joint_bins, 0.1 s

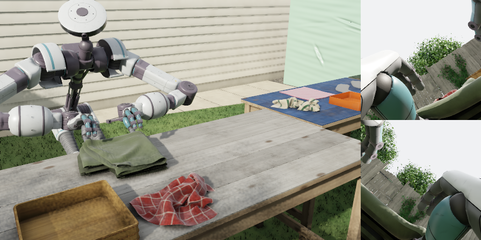R joints 88 68 -87 141 -42 -85 91, 654 -256 876, 84 -22 -49, 51 5 86, 59, tips 22 17 153, 30 96 154, 5 96 154. L joints 94 37 -88 126 -37 -71 88, 712 -68 878, 84 -23 -50, -46 20 -87, 58, tips 22 -18 153, 30 -96 155, 6 -97 154. Torso joints 300. Base. Camera 1826 -777 1383, -71 62 -33, 66 75 -2

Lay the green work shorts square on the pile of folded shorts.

128 128 128 128 129 128 128 147 128 128 128 128 128 128 128 128 128 129 128 128 128 129 128 128 161 128 128 129 128 128 128 128 128 128 128 128 128 128
